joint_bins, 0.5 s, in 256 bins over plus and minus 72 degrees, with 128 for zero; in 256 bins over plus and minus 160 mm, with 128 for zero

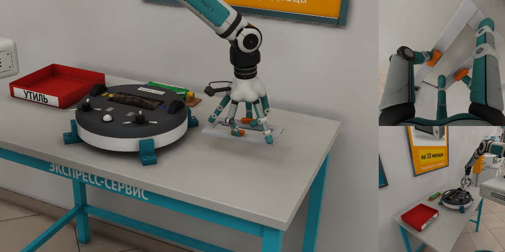R joints 28 72 58 0 45 -28, 689 -327 933, 8 -4 -100, 100 1 8, 62, tips 0 -43 145, 100 -33 140, 31 49 147, -9 13 137, -100 -33 140. Torso joints 874. Base. Camera -336 -1115 1561, 64 63 -44, 71 -71 1

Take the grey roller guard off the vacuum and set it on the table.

128 149 100 129 143 127 75 128 128 128 128 128 128 128 128 128 128 128 128 128 128 128 128 128 128 128
